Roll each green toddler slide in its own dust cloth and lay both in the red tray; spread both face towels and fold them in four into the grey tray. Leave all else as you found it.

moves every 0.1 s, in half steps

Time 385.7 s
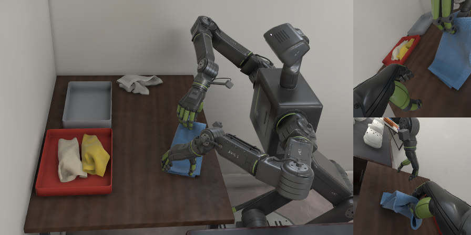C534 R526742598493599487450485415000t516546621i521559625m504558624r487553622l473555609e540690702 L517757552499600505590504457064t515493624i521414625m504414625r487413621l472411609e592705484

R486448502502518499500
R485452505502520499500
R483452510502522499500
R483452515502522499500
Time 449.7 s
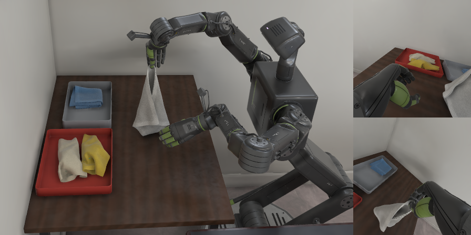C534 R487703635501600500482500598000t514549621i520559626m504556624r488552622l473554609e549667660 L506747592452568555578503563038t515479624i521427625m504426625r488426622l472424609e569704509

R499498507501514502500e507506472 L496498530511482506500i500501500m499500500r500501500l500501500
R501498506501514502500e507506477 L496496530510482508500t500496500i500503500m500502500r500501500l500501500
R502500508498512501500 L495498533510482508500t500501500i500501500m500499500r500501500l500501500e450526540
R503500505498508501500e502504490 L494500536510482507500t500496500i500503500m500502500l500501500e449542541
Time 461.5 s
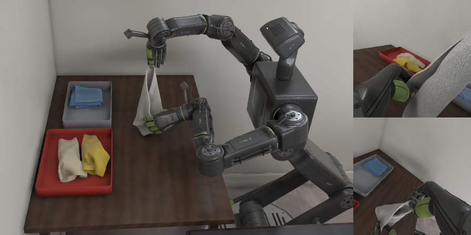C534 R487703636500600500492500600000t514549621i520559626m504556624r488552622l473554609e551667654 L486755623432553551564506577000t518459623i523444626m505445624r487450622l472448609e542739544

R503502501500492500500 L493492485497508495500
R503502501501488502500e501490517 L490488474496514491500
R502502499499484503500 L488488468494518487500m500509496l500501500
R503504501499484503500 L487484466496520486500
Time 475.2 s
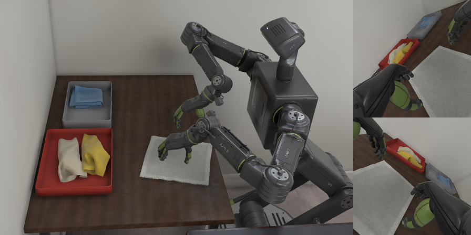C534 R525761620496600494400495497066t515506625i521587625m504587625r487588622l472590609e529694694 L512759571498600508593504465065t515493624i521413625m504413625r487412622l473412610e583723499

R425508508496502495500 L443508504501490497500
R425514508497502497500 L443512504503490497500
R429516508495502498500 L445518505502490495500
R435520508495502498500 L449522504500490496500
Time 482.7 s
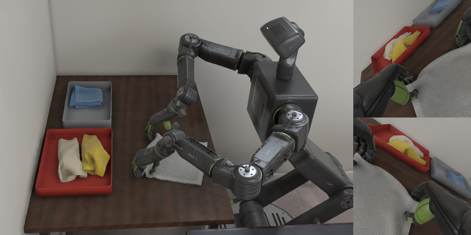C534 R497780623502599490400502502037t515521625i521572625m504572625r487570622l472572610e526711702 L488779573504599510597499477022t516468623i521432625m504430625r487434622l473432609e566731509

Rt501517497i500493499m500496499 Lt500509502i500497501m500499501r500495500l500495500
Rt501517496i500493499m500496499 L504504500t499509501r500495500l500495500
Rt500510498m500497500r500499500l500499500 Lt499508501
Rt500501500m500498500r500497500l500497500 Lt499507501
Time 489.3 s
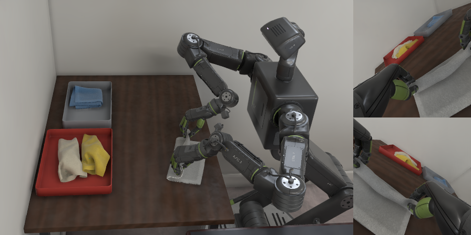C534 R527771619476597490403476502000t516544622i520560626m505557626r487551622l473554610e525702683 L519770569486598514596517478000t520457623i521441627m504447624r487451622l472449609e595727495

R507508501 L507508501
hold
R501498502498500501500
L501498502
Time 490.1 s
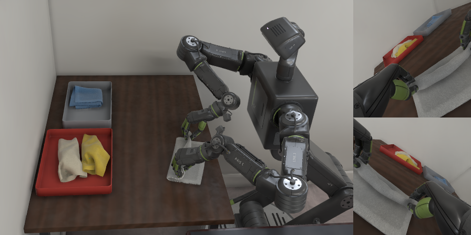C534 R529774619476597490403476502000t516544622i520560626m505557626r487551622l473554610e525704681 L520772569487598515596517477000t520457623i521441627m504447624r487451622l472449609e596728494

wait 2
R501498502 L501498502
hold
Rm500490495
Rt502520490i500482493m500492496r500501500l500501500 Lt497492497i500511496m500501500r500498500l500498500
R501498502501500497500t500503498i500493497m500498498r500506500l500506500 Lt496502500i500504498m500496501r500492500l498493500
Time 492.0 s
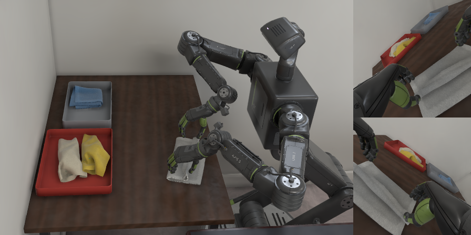C534 R530770620488599491401488497046t515517624i521577625m504577625r487578622l472580610e526701688 L521769568494599511596509474045t515483624i521423625m504423625r487422622l473420609e594726495

R502476510501492493500t500493500i500506500m500506500r500506500l500506500 L500476496497506497500t500507500i500494500m500494500r500494500l500494500
R502474510502490495500 L499474494497508497500m500496500
R501472513505484496500t500495500i500505500m500505500r500505500l500504499e515474537 L498472490497510497500t501505500i500496500m500496500r500496500l500496500
R502472514505478496500t500496500i500504500m500505500r500505500l500504500 L493470485495514498500t501504500i500496500m500496500r500496500l500496500
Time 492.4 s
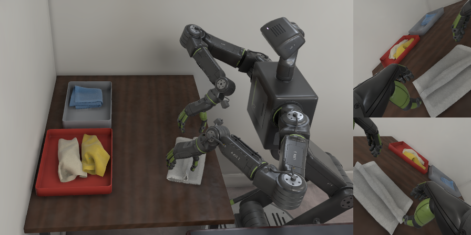C534 R530765622493599492401492486058t515511624i521583625m504583625r487583622l472585609e528697695 L520763565497600509594506467057t515489624i521417625m504417625r487417622l472414609e594725495

R502470519505474496500 L490468483495514498500e499484498
R503470521506476495500t500497500i500503500l500502500 L489468481496514500500t500503500i500497500m500497500r500497500l500498500
R504474518505480497500r500501500 L490474483496512500500
R504480514504486498500i500501500 L492480486496508500500
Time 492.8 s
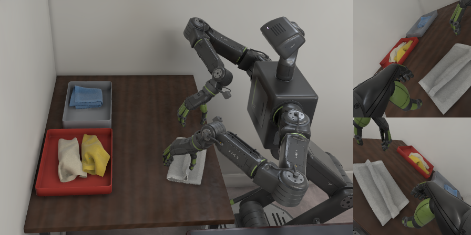C534 R531759626497600495405496470064t515507625i521586625m504586625r487586622l472588609e532694706 L518758561498600506591504458063t515493625i521414625m504414625r487413622l472411609e594722495

R502488508
R500494504500498500500 L500494500
R501498502
hold
hold
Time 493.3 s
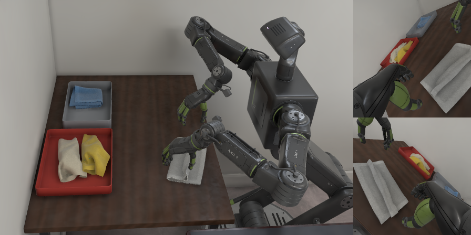C534 R531758626498600496405496468064t515507625i521586625m504586625r487586622l472589609e533693708 L517757560498600505590504457064t515493625i521414625m504414625r487413622l472411609e594722495

hold
L503500503
hold
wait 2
R505502491500504496500t500499500i500501500m500501500r500501500l501501500 L509502511498500496500t500501500i500499500m500499500r500499500l500499500
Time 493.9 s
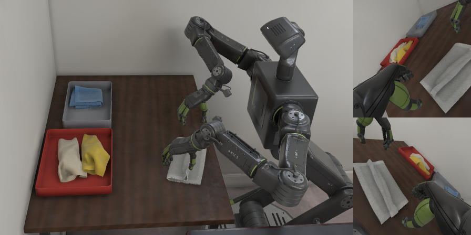C534 R531758626498600496405496468064t515507625i521586625m504586625r487586622l472589609e533693708 L517757560498600505590504457064t515493625i521414625m504414625r487413622l472411609e594722495

R509506481500510491500t500497500i500503500m500503500r500503500l500503499 L517508523498496492500t500503500i500497500m500497500r500497500l500497499
R512512468499514487500l500502499 L525514535499494487500
R513518461498518486500t500497500i500503500m500504500r500504500l500503499 L527518540497492484500t500503500i500497500m500497500r500497500l500497499
R513522466499520483500 L526522537497492484500m500498500l500498499
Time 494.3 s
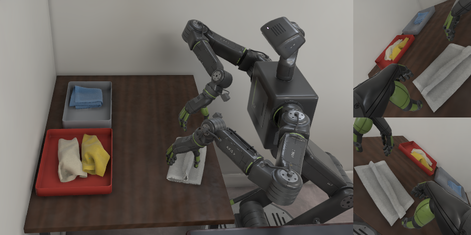C534 R533761619506600495403505478070t515504625i521589625m504589625r487590622l473589609e530694698 L522760567507600504592495461070t515495625i521411625m504411625r487410622l472409608e589722496

R512524473499518483500t500497500i500503500m500503500r500503500l500504498 L521522532497490484500t500503500i500497500m500497500r500497500l500498499
R508526483500516485500i500502500 L514524522497492484500i500498500l500498499
R506528493499514487500 L510526513498494486500
R505532497499508494500 L507532506
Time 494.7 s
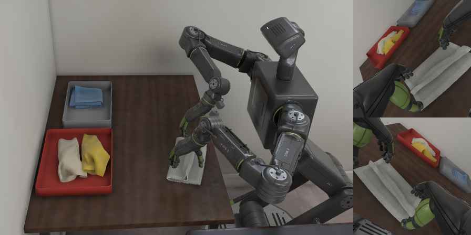C534 R535767615517598493402516490075t515502625i521592625m504592625r487592622l473590609e527698691 L526766571519598503593483467075t515498625i521408625m504408625r487408622l473410609e583723499

R504534500499502498500 L503534503
R504532500 L505530502
R507528501t500504500i500496500m500496500r500496500l499501500 L507524501t500496500i500504500m500504500r500504500l499500500
R515518500t500508500i500495500m500498500 L513516500t500492500i500505500m500502500e511498495
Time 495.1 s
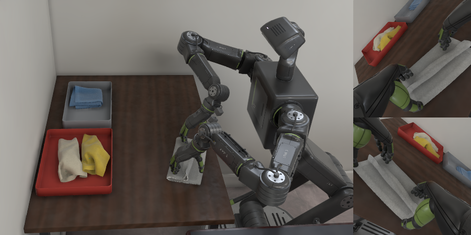C534 R536775614518598493402517491074t515502625i521591625m504591625r487592622l473590609e525703689 L527773571519598503593483467073t515497625i521409625m504409625r487408622l473410609e584726498

R522510499t500503500m500496500r500496500l499497500 L522510501t500497500i500505500m500504500r500504500l500503500
R525504497t500504500i500496500m500495500r500496500 L527502501t500496500i500504500m500505500r500504500
R527502496t500507500i500495500m500497500r500494500l500495500e499496478 L529502502t500492500i500505500m500503500r500507500l500503499
R529502496t500503500m500496500r500496500l500497500e500494476 L529500502t500497500i500505500m500504500r500504500l499498499
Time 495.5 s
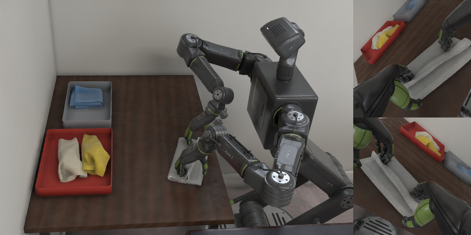C534 R541777613518598493402517491061t515509625i521585625m504586625r487585622l472586609e525703685 L532775571519598503593483467060t515490625i521416625m504414625r487415622l473416611e587725497

R529500496t500503500i500495500m500495500r500495500l500495500 L529500502t500497500i500505500m500505500r500505500l499504499
R529500496t500503500i500495500r500495500l500496500 L529500500t500497500i500505500m500505500r500505500l499502499
R527500496t500509500i500495500m500494500r500495500l500495500 L529498502i500505500m500505500r500505500l500503499
R525500497t500504500i500495500m500495500r500495500l500495500 L527498501t500496500i500505500m500505500r500505500l500504500
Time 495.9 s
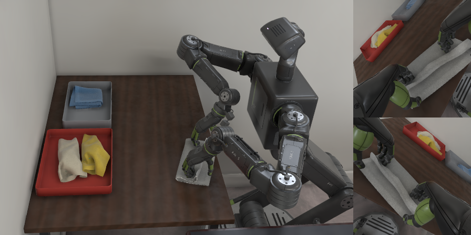C534 R547777612518598493402517491050t515515625i521579625m504581625r487579622l472580609e525703680 L538775571519598503593483467050t515486625i521422625m504419625r487421622l472419609e591725496

R523498498t500504500i500495500m500495500r500495500l500495500 L526498499t500496500i500505500m500505500r500505500l500506500
R521496502t500504500i500495500m500495500r500495500 L522496499t500496500i500504500m500505500r500505500
R517488503t500502500i500499500m500499500r500495500l500497500 L516488497i500502500m500501500r500505500l500505500
R513470505t501510498i500495499m500497499r500495500l500496500 L514470496t500489498i500505499m500503499r500505500l500504500
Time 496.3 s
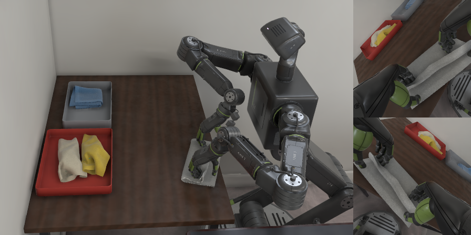C534 R551776612518598493402517491040t515520625i521573625m504575625r487573622l472575609e525702677 L543775570519598503593483467041t515482625i521427625m504425625r487427622l472425609e595725495

R511452506t500500499i500499500m500499500r501500500l500501500 L513454494t500499500i500499500m500501500r500498500l500498500
R510450507t500498500i500501500r500502500 L511454495
R505462506r500503500l500503500 L506464499
R502480504i500502500r500502500l500502500 L503480501
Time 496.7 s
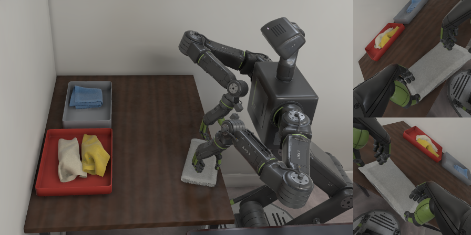C534 R553767613518598493402517491039t515520624i521573625m504574625r487573622l472576609e527697679 L545766569519598503593483467039t515480625i521426625m504426625r487426622l472424609e598722494

R501492502
Rr500501500 L500498500
hold
hold
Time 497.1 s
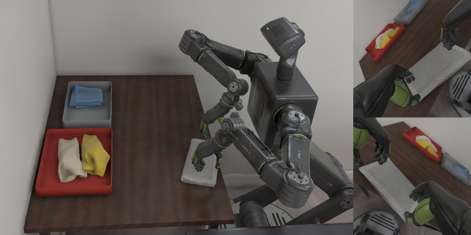C534 R553766613518598493402517491040t515520624i521574625m504574625r488575622l472577609e527696680 L545765569519598503593483467039t515480625i521426625m504426625r487425622l472423609e598722494

hold
hold
hold
R499496498501494502500t500499500i500501500m500501500r500501500l500501500 L498496496
R496494495501486502500t500498500i500502500m500502500r500502500l500502500 L495490489499500503500
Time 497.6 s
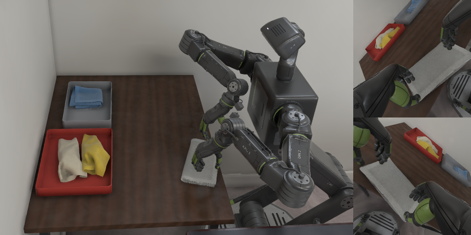C534 R553766612517598494402517488040t515519624i521575625m504575625r488575622l472577609e527696679 L544765568519598503593483467039t515480625i521426625m504426625r487425622l472423609e598722494

R494494492500478504500 L492486482500500504500
R493494490500474504500t500497500i500503500m500503500r500503500l500503500 L490484478500502504500
R493494490501472506500r500502500 L488482475500502504500
R494494487501470506500t500497500i500503500m500503500r500503500l500503500 L487482475500502504500
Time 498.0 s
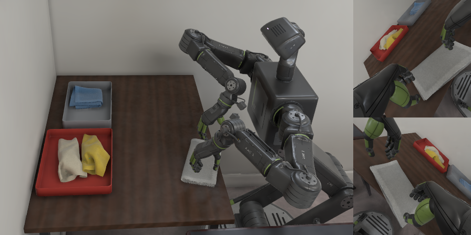C534 R551765610515599498406513469046t515516624i521578625m504578625r487578622l472580609e527696682 L542762562516599502593486466039t515480625i521426625m504426625r487425622l472423609e603721493

R494494487500468504500 L487482475500502504500
R492496486500470504500t500497500i500502500m500502500r500502500l500502500 L487484475500502504500
R492496486499470507500 L487484475500502504500
R493498485499470507500t500497500i500502500m500502500r500502500l500502500 L488484475500502504500
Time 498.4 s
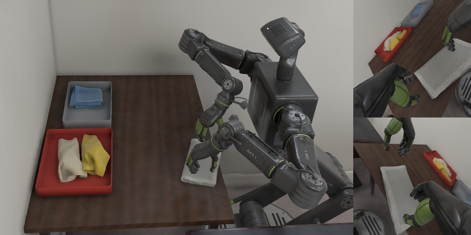C534 R549764606510599501415509447052t515514624i521580625m504580625r487580622l472583609e527697684 L538759556513599502593489465039t515480625i521426625m504426625r487425622l472423609e607721493

R493498485500470504500i500502500r500502500 L487484475500502504500
R492498486500470504500t500498500i500503500m500503500r500503500l501503500 L487486475500502504500
R491500484498470505500 L487486475498502505500
R492500482497470503500t500498500i500502500m500502500r500502500l500502500 L483486473498502505500
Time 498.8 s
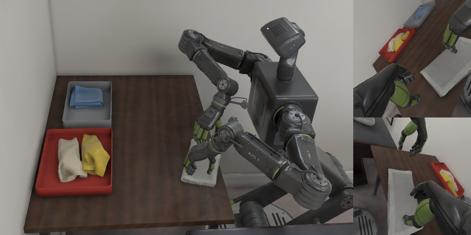C534 R547764603507600502429506429057t515511624i521583625m504583625r487583622l473586609e526699686 L535756550509600502593492463039t515480625i521426625m504426625r487425622l472423609e610721492

R491502480497470503500l500501500 L482486471500502504500
R490504478497470503500t500497500i500502500m500502500r500502500l500502500 L481486469500502504500
R490506478497470503500l500501500e497510503 L480484470498502505500
R490508478497470503500t500497500i500502500m500502500r500503500l500502500e496510502 L480484470498502505500
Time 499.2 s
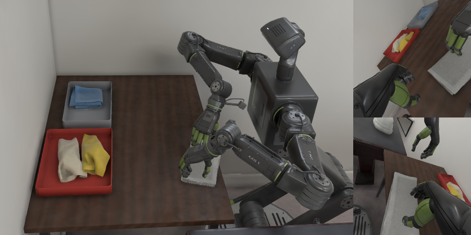C534 R544766597504600502448503415061t515509624i521585625m503585625r487585622l472588609e526702688 L530753543506600501592495462039t515480625i521426625m504426625r487425622l472423609e611721492

R488510479495470504500i500502500r500502500l500501500e496514502 L480486472500502504500
R489512481495470504500t500498500i500502500m501502500r500502500l500501500 L483488473500502504500
R492514484496470502500i500502500 L485490476498500505500
R495516485496470502500t500498500i500502500m500503500r500502500l500502499 L487490482498500505500
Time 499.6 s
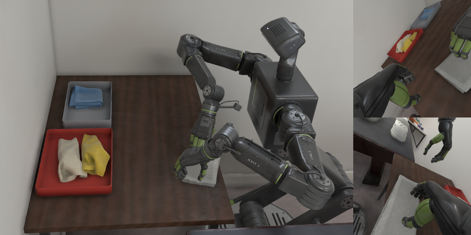C534 R542769593501600500468500405065t515507624i521587625m504587625r487587622l472590609e525705688 L526751537502600501592498461039t515480625i521426625m504426625r487425622l472423609e612721492

R496516491497472503500m500502500 L492492488498502505500
R498520496497476503500 L497494495
R500528500499484503500 L500496500
R501536502
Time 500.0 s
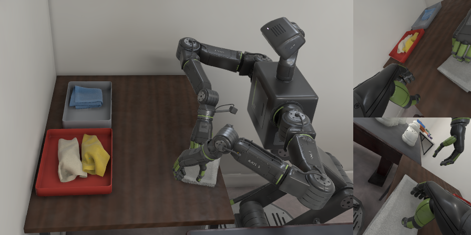C534 R541775592499600499483499401068t515506624i521588625m504588625r487589622l473588610e524709688 L525750536501600500592500460039t515480625i521426625m504426625r487425622l472423609e612721492

R503530501
R503520501
R501510502
R501504502
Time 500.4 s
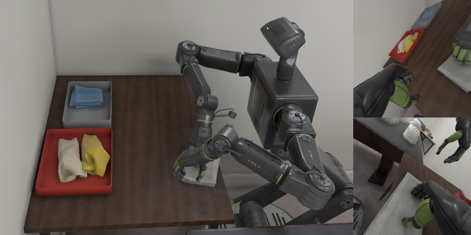C534 R541779591499600499483499401068t515505624i521588625m504588625r487589622l473588610e523713687 L525750536501600500592500460039t515480625i521426625m504426625r487425622l472423609e612721492

hold
Rt501500500
hold
hold
R502504504i499501500
R502506504
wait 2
Rt501501500i500499500m499499500r500499500l500502499
hold
Rt501505500i500497500m500499500r500494500l499497499
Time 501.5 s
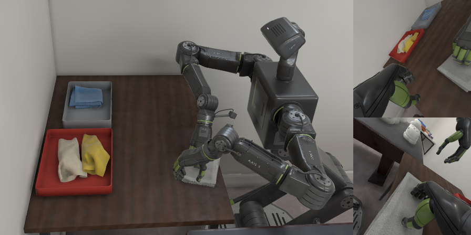C534 R541779591499600499483499401068t515505624i521588625m504588625r487588622l474586610e523713687 L525750536501600500592500460039t515480625i521426625m504426625r487425622l472423609e612721492

Rt501514500i500493500m500496500l499498499 L501498502
Rt501521499i500489500m500494500r500495500
Ri500490500m500494500r500497500l500499500
Ri500492500m500494500r500494500l500495500
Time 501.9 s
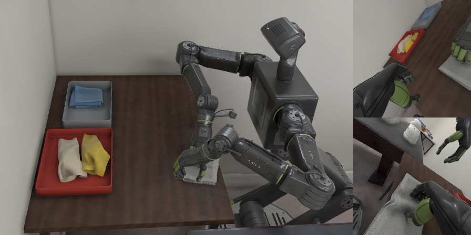C534 R541779591499600499483499401043t515523624i521579625m504582625r487581622l473583609e523713687 L525750536500600500592500460039t515480625i521426625m504426625r487425622l472423609e612721492

Ri500494500m500494500r500492500l500492500
Rt500501500m500494500r500492500l500492500
Rt500499500m500497500r500496500l500496500
Rt500494501i500501500m500501500r500502500l500503500
